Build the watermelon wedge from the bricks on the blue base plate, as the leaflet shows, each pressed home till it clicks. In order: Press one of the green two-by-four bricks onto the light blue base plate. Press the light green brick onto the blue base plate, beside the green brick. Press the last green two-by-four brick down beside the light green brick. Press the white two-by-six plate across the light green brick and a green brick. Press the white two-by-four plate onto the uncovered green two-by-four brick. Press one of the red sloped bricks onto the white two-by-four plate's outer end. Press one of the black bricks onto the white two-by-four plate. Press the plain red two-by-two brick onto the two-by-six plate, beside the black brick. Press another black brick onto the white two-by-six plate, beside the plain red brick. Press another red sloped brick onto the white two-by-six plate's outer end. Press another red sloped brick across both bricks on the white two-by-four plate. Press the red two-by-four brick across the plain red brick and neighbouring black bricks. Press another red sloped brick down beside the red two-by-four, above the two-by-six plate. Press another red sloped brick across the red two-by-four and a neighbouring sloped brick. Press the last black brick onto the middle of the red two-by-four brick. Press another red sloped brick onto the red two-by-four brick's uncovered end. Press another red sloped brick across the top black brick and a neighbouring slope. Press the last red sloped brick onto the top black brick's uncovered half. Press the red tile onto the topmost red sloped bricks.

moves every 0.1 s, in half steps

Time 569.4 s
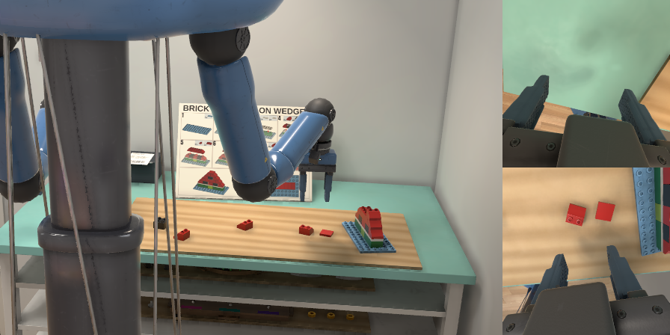C518 R545664680501600499600499499053e506630615 L380668686500600500600500504094e379632610

R385518513502510501500
R385516513500508500500
R385510513499508502500
R385508513500510503500
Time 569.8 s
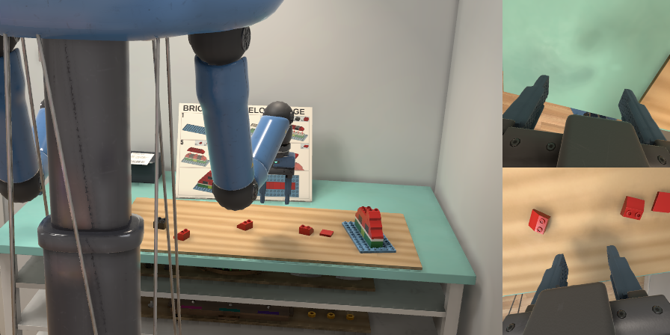C518 R519668683501600499600499492053e496633610 L380668686500600500600500504094e379632610

R385506513500510503500
R385502516502510501500
R385500513500510500500
R385500513499510502500
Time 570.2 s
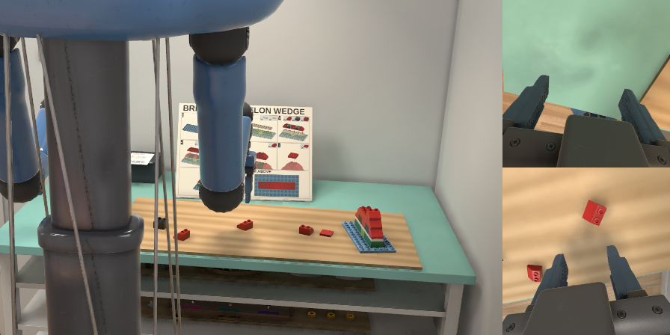C518 R494668685501600500599499484053e488634609 L380668686500600500600500504094e379632610

R383498514500510503500
R383502514500510503500
R383514514502510501500
R386528514502510501500
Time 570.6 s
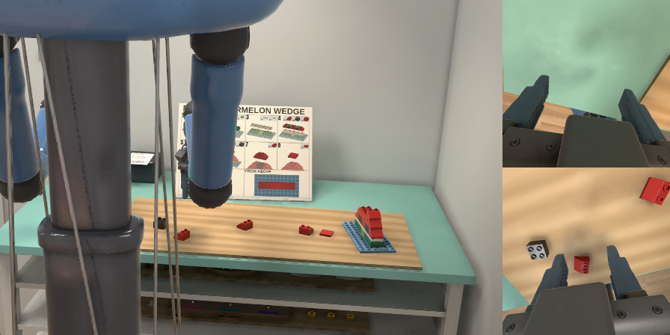C518 R468670688501600500597499476053e482633612 L380668686500600500600500504094e379632610

R402534512499508502500
R418534511499506502500
R438534510502504501500
R457530507502504501500
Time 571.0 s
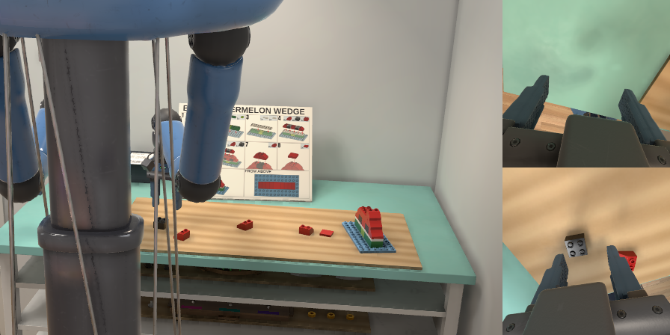C518 R449677690501600499596499471053e475631616 L380668687500600500600500504094e379632610

R478518504
R493506502
hold
hold
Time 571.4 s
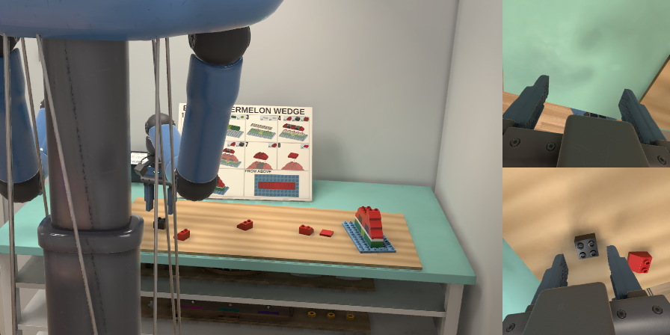C518 R446680690500600499595499470053e474630617 L380668686500600500600500504094e379632610

hold
R502506501
R502514501
R501522498
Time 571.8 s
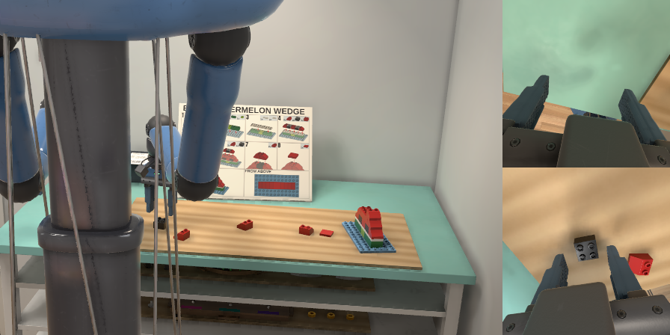C518 R446682691500600499596500470053e474630616 L380668686500600500600500504094e379632610

R501526498
R501528498
R501526498
R500520500
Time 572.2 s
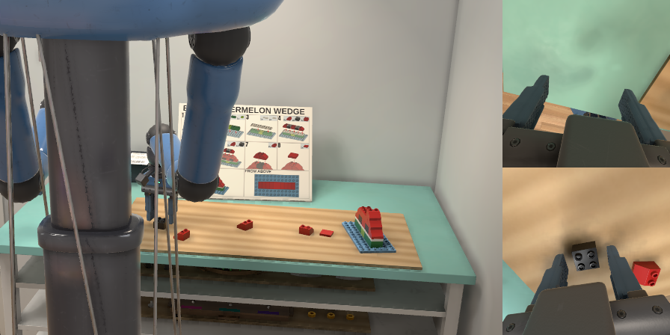C518 R447688690500600499596500470053e475631616 L380668686500600500600500504094e379632610

R498512499
R498506499
R500502500
hold
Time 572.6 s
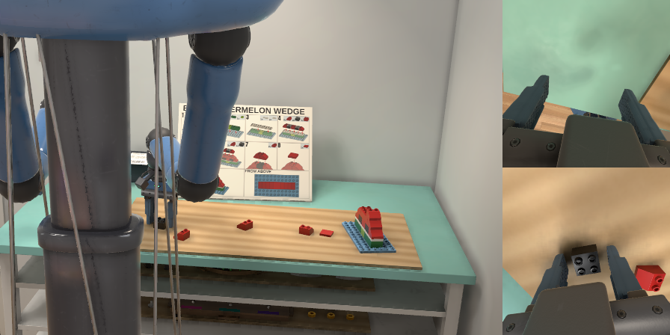C518 R447690690500600499596500470053e475631616 L380668686500600500600500504094e379632610

R500498500500498500460
R501500498500498500460
R500500500500500500460
hold
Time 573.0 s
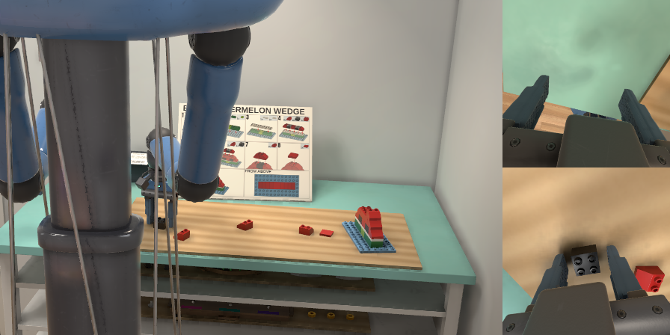C518 R447690690500600499596500471053e475631616 L380668686500600500600500504094e379632610

hold
R501498498500500500460
R501498498502500501469
R500500500
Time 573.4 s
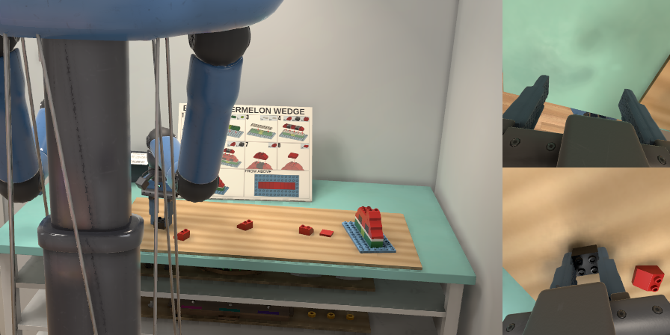C518 R447689690500600500596500471030e475631616 L380668687500600500600500504094e379632610

hold
hold
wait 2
R515494498
R535486496500498500500
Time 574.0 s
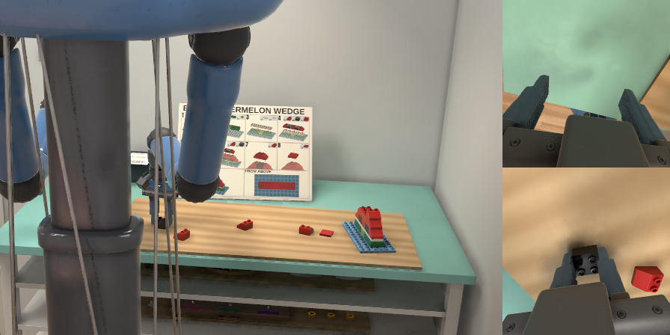C518 R448689690500600500596500471030e475631615 L380668687500600500600500504094e379632610

R556480496500494500500
R572476497498494499500
R592470496498492499500
R607464496500490500500
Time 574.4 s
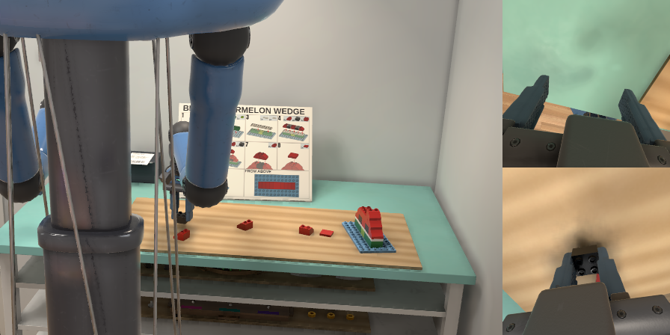C518 R464684690500600500597500476030e481633612 L380668686500600500600500504094e379632610

R613460493500490500500
R614460491500490497500
R614460494500492497500
R614462494498492499500
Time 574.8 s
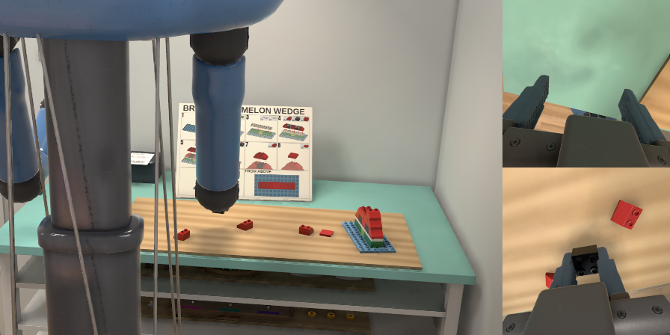C518 R489675688499600500599501483030e488633610 L380668686500600500600500504094e379632610

R616466496498490499500
R615468497500490497500
R614472494500490497500
R614476494500490500500
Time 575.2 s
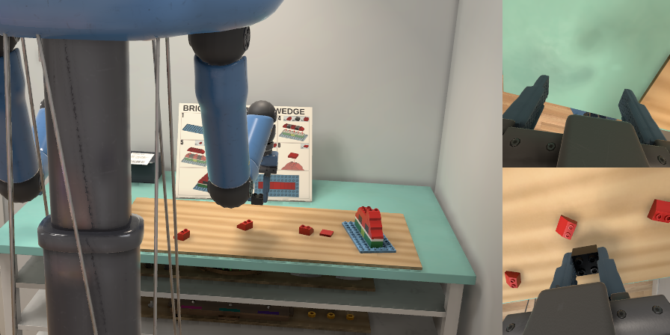C518 R515668687500600499600500491030e495632613 L380668687500600500600500504094e379632610

R616478496500490500500
R614480494500490497500
R614484494500490497500
R614486494500490500500
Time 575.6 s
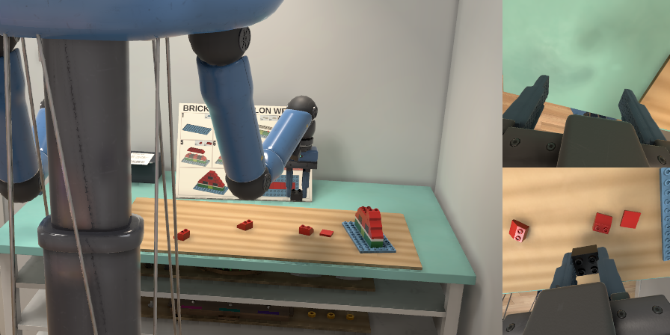C518 R540664686500600500600500499030e505629618 L380668686500600500600500504094e379632610

R613488496500490500500
R615492497500492497500
R614498494500492497500
R612504494501490498500
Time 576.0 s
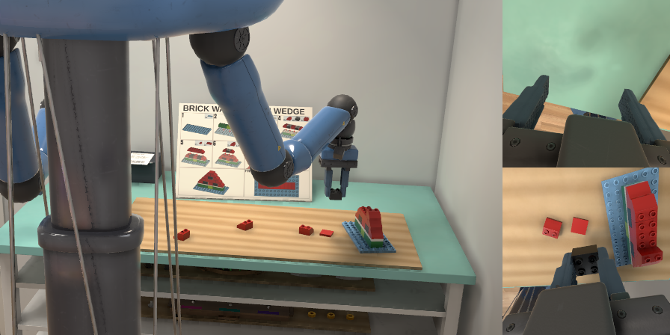C518 R566662685499600499600501506030e518622624 L380668686500600500600500504094e379632610

R597506495501492498500
R581506496501494498500
R558506498500494497500
R540504500
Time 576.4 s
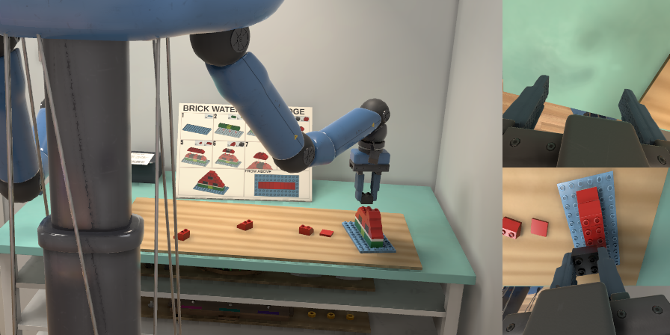C518 R584664684500600499599500511030e529615627 L380668686500600500600500504094e379632610

R521502500
hold
hold
hold
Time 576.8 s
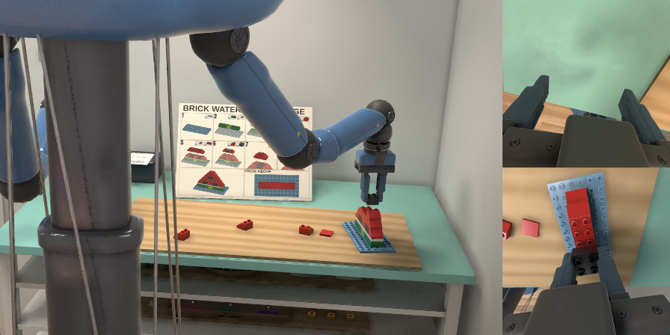C518 R587664684500600499599500512030e530613627 L380668686500600500600500504094e379632610

hold
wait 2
R500504500
R500510500
R498512499
